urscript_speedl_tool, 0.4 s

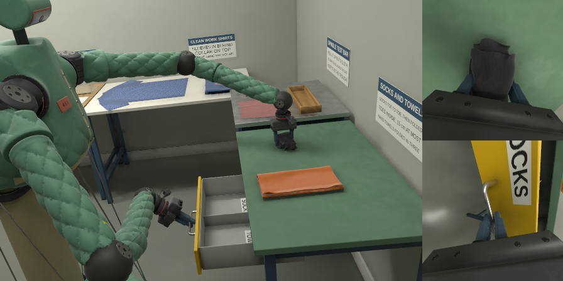R -182 897 1161, 77 64 0, 64 -77 1, 10. L 256 781 1553, -1 100 0, -100 -1 -9, 61. Base. Camera 1617, -5 43 90, 99 11 0

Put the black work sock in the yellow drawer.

speedl(in_tool([0.000, -0.127, -0.151, 0.00, 0.00, 0.00]), a=5) # right
rq_move(255) # right
speedl(in_tool([-0.001, -0.001, 0.000, 0.01, 0.00, 0.00]), a=5) # left
rq_move(156) # left
set_base([0.000, 0.000, 0.000])
